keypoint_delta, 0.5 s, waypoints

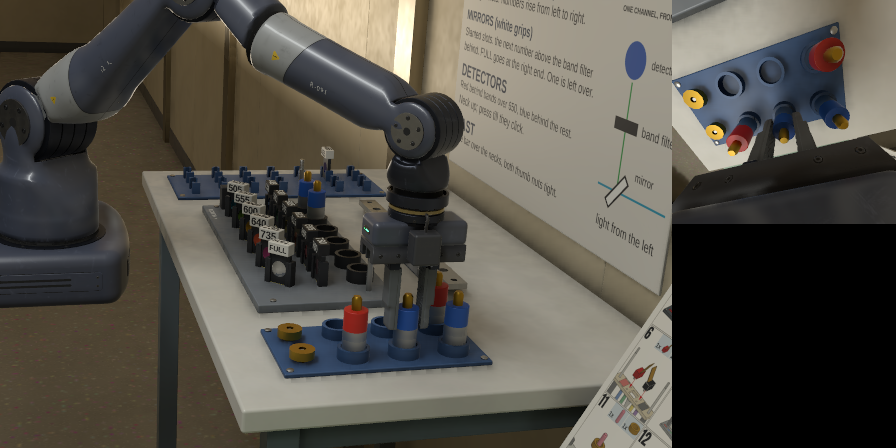R 110 451 1127, -1 100 0, 96 1 28, 27. Base. Camera 505, 2 29 96, 100 -6 0

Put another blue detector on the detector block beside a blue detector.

R497412514526500508474500493 B500500500
